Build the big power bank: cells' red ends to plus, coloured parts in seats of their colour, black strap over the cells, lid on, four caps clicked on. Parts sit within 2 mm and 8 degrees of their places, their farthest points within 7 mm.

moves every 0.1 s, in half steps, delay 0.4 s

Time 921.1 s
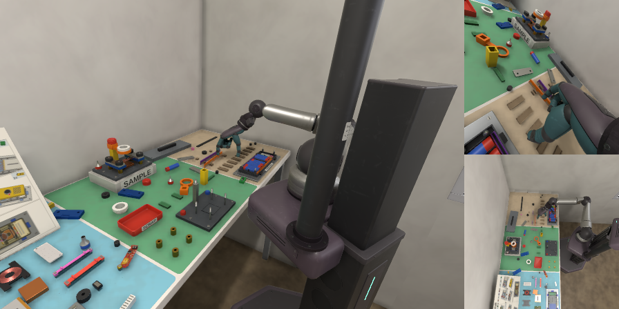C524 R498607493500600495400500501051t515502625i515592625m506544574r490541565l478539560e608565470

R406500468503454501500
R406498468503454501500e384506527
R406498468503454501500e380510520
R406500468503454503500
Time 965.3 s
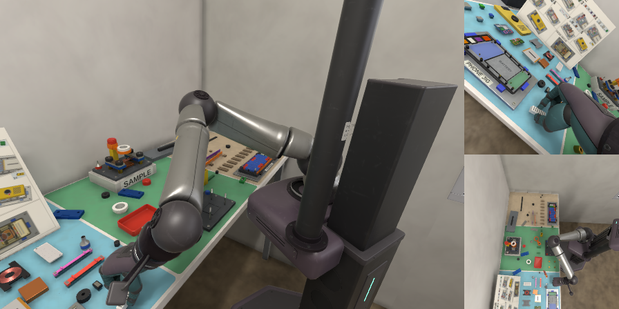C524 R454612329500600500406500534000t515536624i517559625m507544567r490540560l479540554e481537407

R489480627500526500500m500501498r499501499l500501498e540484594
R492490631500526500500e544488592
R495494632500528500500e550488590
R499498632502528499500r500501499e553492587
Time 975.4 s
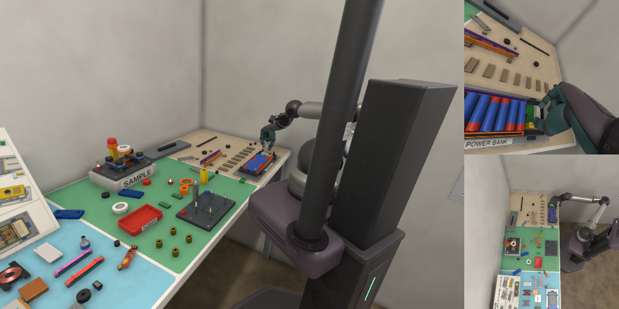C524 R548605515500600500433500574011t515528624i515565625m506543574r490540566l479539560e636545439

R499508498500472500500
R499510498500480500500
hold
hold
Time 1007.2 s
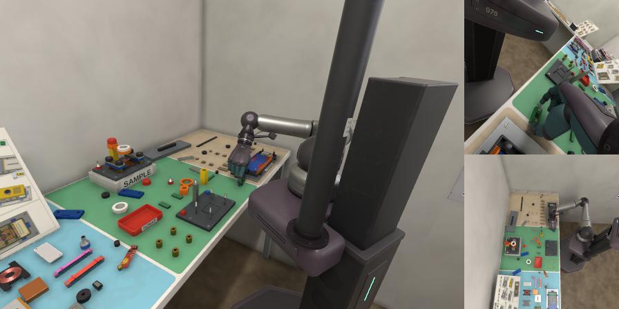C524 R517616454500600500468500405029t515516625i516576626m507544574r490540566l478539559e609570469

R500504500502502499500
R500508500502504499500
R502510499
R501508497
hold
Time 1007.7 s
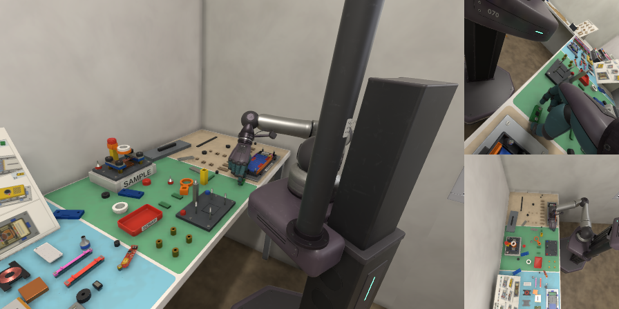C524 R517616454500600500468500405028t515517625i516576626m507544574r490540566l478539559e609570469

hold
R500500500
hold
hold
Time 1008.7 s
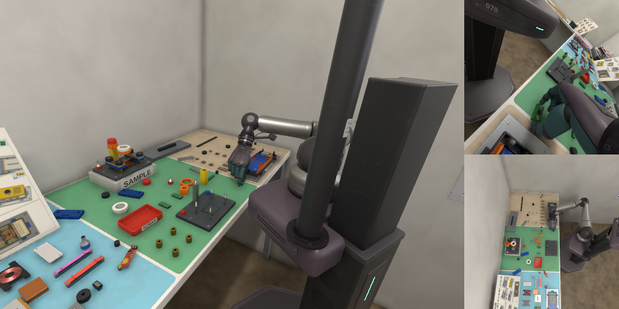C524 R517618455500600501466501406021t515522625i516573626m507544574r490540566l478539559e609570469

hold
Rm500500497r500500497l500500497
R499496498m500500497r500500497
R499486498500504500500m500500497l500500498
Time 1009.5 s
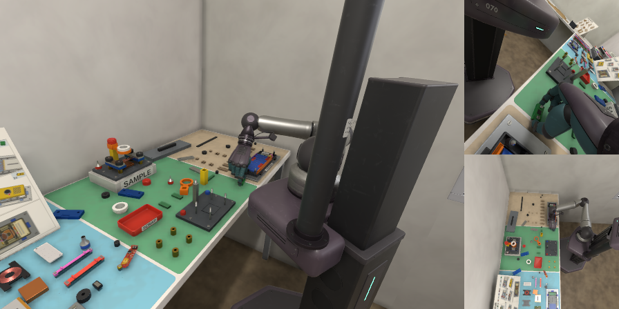C524 R517617455500600501466501406020t515522624i516571625m507544569r491540561l479539555e609570469

R519452542495544504500m500500497r499501498l500501498
R524464553495546504500
R526474559495546504500
R527480563494546506500m500501499r500501499l500501499
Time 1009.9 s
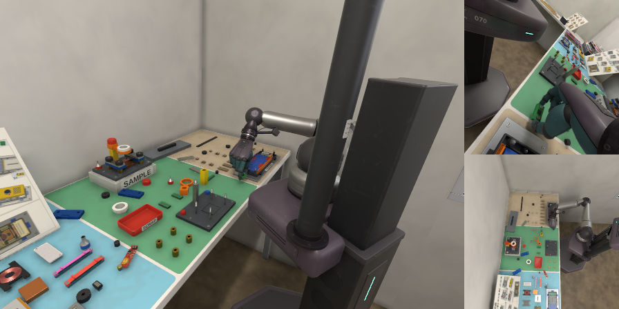C524 R518610457499600498451498413020t515522624i516571625m507544565r491541558l479541552e614568466

R529486562496546506500e539506462
R530492564496546506500e541512460
R530496564496546506500e537512461
R530496566498546507500e533508462
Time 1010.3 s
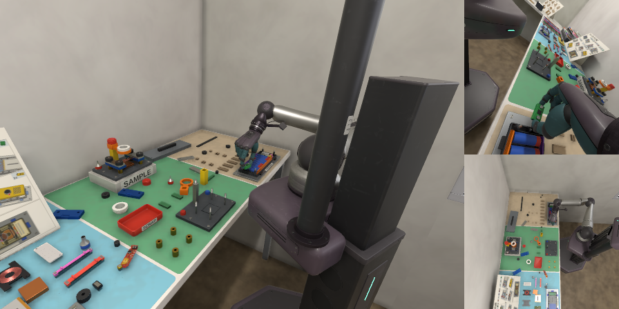C524 R522604467495600495429493430020t515522624i516571625m507544563r490541557l479542551e622567459

R530498564498546507500e531508463
R530498564498546507500e529508464
R529498562498546507500e524504468
R529500562498546507500e524502468
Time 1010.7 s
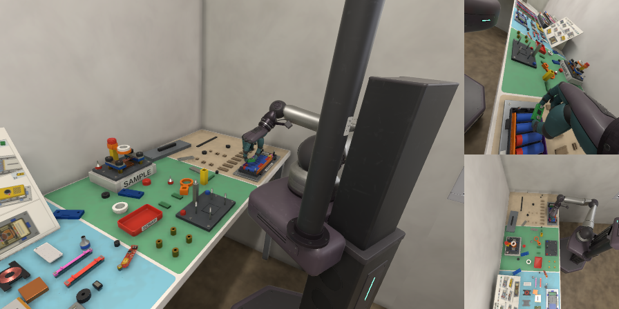C524 R527603479490599494412489453021t515522624i516571625m507545563r490542556l478542551e629568452

R529500562500546506500e523504468
R529500562500546506500
R530500564500546506500
R529502562501546508500
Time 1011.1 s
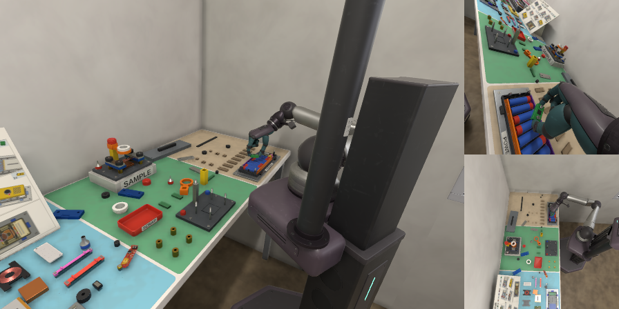C524 R532603491484599496403484480021t515522624i516571625m507545563r490542556l478542551e633569446

R529504562503546508500
R528506560503548508500e515500476
R528508560503546508500
R524514555503544508500
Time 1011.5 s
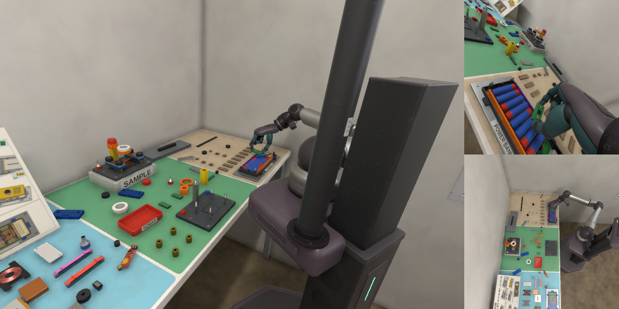C524 R537604502480598501402480508021t515522624i516571625m507545563r490542556l478542551e637569442

R521520546504538505500
R513526529503528503500
R505528513503518501500
R501520502
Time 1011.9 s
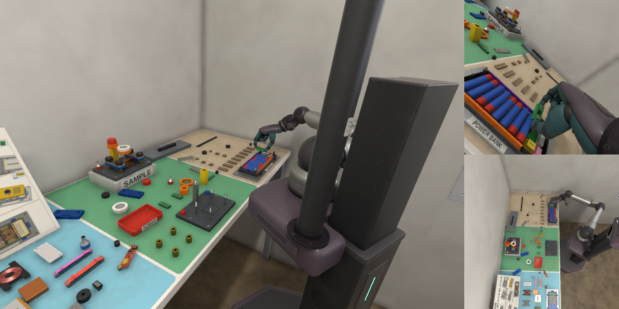C524 R542605514477597508409475534021t515522624i516571625m507545563r490542556l478542551e639569438

hold
hold
hold
R499502498
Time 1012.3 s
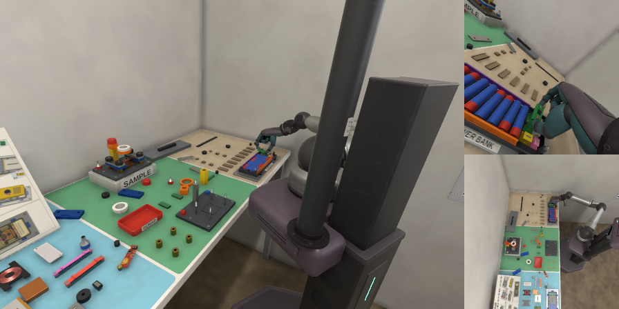C524 R544610518477596512415474546021t515522624i516571625m507545563r490542556l478542551e640568436

R499506498502502499500
R499510498e499516498
R499512498e499516498
R499514498e498514501
R499512498e501506497
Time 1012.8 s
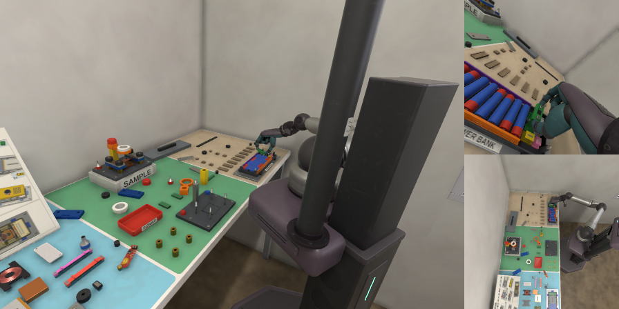C524 R544611518477596513415474546021t515522624i516571625m507545563r490542556l478542551e640568436

R499508498e500502500
hold
hold
hold
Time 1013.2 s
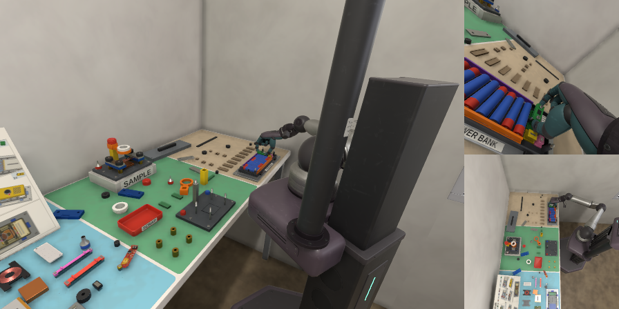C524 R544613518477596513416473547021t515522624i516571625m507545563r490542556l478542551e640571436

R497498499t500506499i500493499r500501500
Rt500502500i500498500
R496498501t500499500i500501500r500499500
R498496501t500498500i500502500r500499500
R497494499495500493500t500498500
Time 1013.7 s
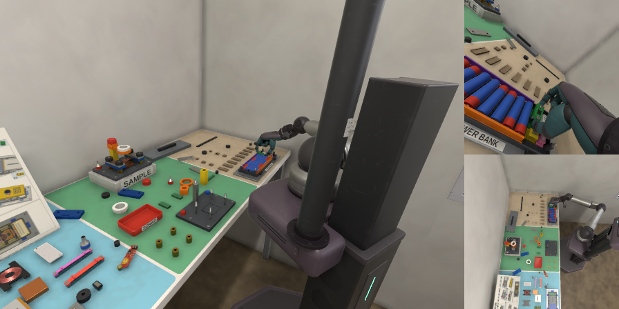C524 R544614518477596513416473547021t515522624i515571626m507545563r490542556l478542551e640571436

R497492499493500486500
R497494499491500480500i500501500m500500501r500500501l500499501
R497494499488500479500m500499505r500499502l500498504
R497494499483500472500m500498507r500499506l501497504
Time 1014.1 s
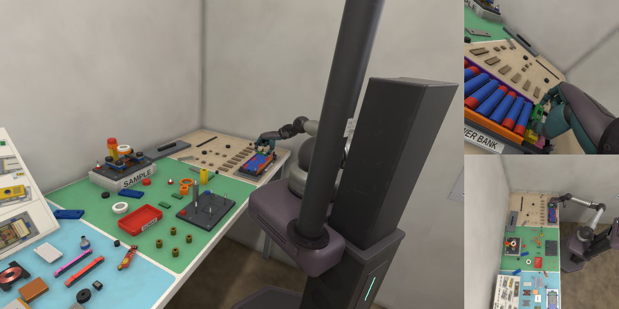C524 R544613518478597513415474547024t515520624i515573626m507545563r490542556l478542551e640570437

R496492499481500466500m500499507l501498505
R496490501480500463500m500500506l500500503e448420557
R496492499480500463500r500500502l500500503e447432553
R501494497485500469500r500500502e459452538
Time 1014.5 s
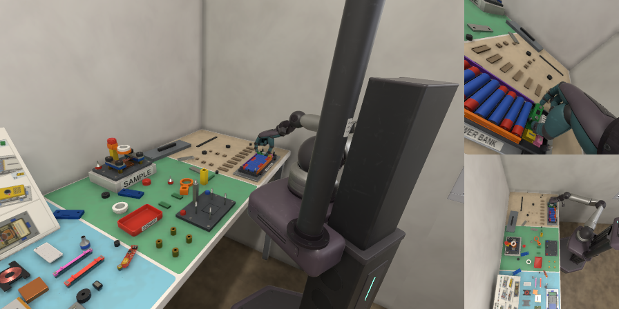C524 R544613518491599505413489548024t515520624i515574626m507543568r490541559l478540554e636559442

R506496494491500480500r500500502l500500502
R510500492493500486500m499500501r500500502
R510504492494500489500r500500502
R508506493494500489500m500500501l501500501
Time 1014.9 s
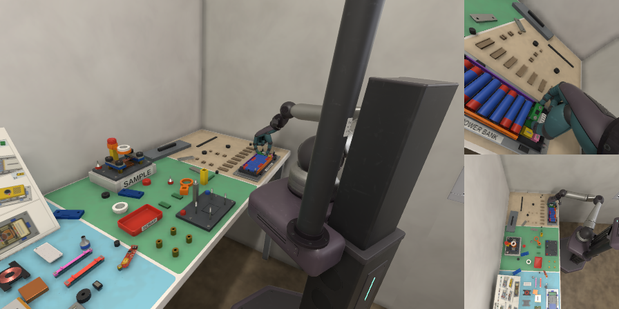C524 R544612518513599493413514548024t515520624i515574626m507543573r490540563l478539558e628546452

R506506494497500491500
hold
hold
R499498498500500500500
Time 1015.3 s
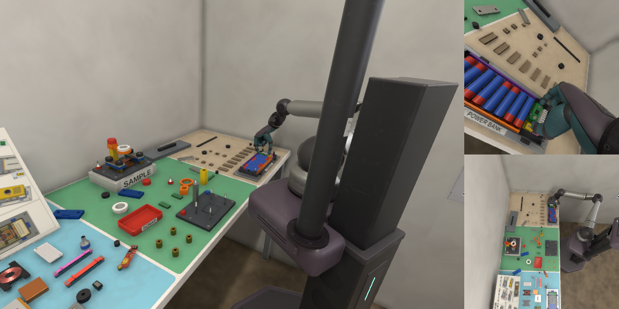C524 R546612517520597489415523547024t515520624i515574626m506543574r490540566l478539559e625544453

R497494499501500504500
R497490499506500511500
R499484498511500519500
R505476496514500527500
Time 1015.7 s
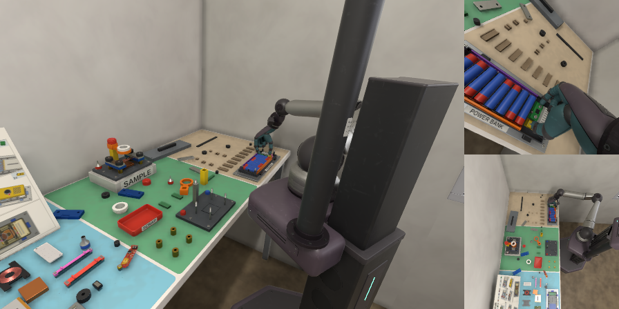C524 R547613516523597488415525547025t515520624i515575626m506543574r490540566l479539560e625543454

R505470496515500531500e549544453
R504476494513500523500
hold
hold
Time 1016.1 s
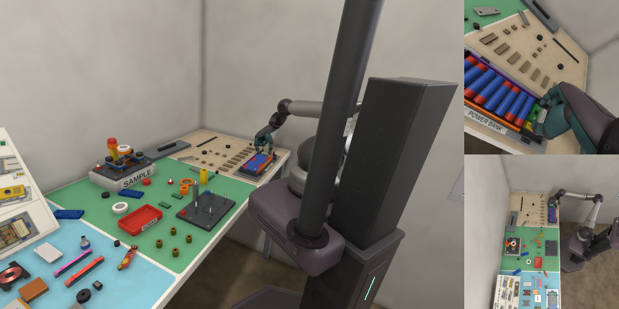C524 R546610517513599494413515548024t515520624i515574626m506543574r490540566l479539560e629545450

hold
hold
R499498498t500497501i500504501m500500504
Rt500487502i502514502m499504521
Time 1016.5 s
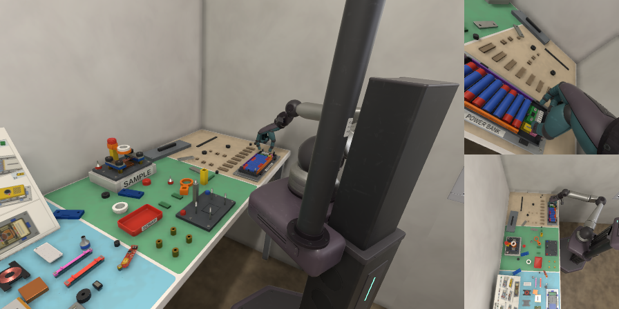C524 R546607516503600499413503548024t515520624i515574626m506543574r490540566l479539560e634550445

Rt500477500i506524500m497525542
Rt500474498i507524498m499548543
Rt500481497i506517497m500556526
Rm503535507
Rm502519500
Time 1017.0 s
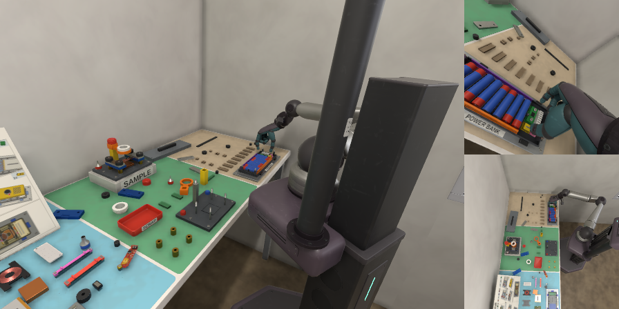C524 R546607516503600499413503548047t515507626i517589628m505548599r490540566l479539560e634550445

Rm501507500
R499498498t500505501i501494500m500492500
R492490503t500511501i500488500m500488500
R484482508t500515501i500488500m500488500
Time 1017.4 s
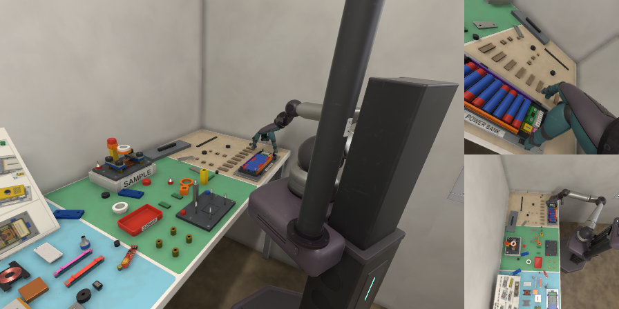C524 R546607516503600499413503548096t515488623i523604625m506603625r490540566l479539560e634550445

R468480518t500513500i500488500m500488500
R453482528t500512500i500487500m500488500
R435488538500502500500t500513500i500487500m500488500e453492553
R425490544t500512500i500488500m500488500e442494562
